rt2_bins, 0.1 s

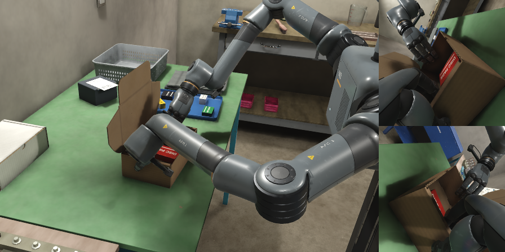R 613 -116 919, 43 6 -90, 1 100 7, 5, tips 17 34 123, 24 56 124, 6 55 124, -13 55 120. L 653 104 914, 41 -21 -89, 13 98 -18, 10, tips 15 -32 121, 25 -58 123, 6 -59 123, -14 -60 121. Base. Camera 381 963 1548, 14 -86 -49, -98 -18 5

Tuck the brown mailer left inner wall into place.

0 128 128 128 128 128 128 255 128 128 128 128 128 128 128 128 128 128 128 128 128 129 125 136 130 128 255 128 128 128 128 128 128 128 128 128 128 129 127 128 128 128
